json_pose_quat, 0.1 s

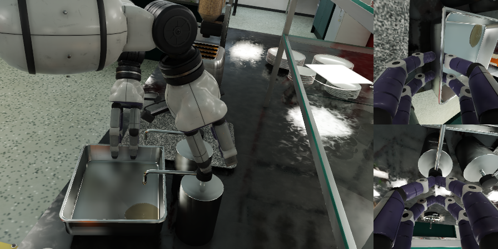R 988 -8 1152, 38 17 -91, -42 91 0, 0, tips 29 -11 234, 29 8 234, -29 10 234, -29 -9 234. L 687 156 972, 18 -56 -81, 25 -77 59, 1, tips 29 14 233, 29 -13 233, -29 -13 233, -29 13 233. Camera 1007 -610 1606, -14 84 -53, 97 23 11
{"right": {"position": [0.988, -0.008, 1.152], "rotation": [0.208, -0.209, 0.954, 0.045], "gripper": 0.000, "thumb": [0.029, -0.011, 0.234], "index": [0.029, 0.008, 0.234], "middle": [-0.029, 0.010, 0.234], "ring": [-0.029, -0.009, 0.234]}, "left": {"position": [0.687, 0.156, 0.972], "rotation": [0.304, 0.940, 0.151, 0.048], "gripper": 0.001, "thumb": [0.029, 0.014, 0.233], "index": [0.029, -0.013, 0.233], "middle": [-0.029, -0.013, 0.233], "ring": [-0.029, 0.013, 0.233]}}

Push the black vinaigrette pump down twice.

{"right": {"position": [0.987, -0.007, 1.180], "rotation": [0.211, -0.210, 0.954, 0.045], "thumb": [0.030, 0.009, 0.225], "index": [0.029, -0.022, 0.218], "middle": [-0.029, -0.021, 0.218], "ring": [-0.029, 0.022, 0.218]}, "left": {"position": [0.687, 0.155, 0.974], "rotation": [0.318, 0.935, 0.150, 0.050], "gripper": 0.000, "thumb": [0.029, -0.004, 0.225], "index": [0.029, 0.012, 0.221], "middle": [-0.029, 0.014, 0.220], "ring": [-0.029, -0.014, 0.220]}}
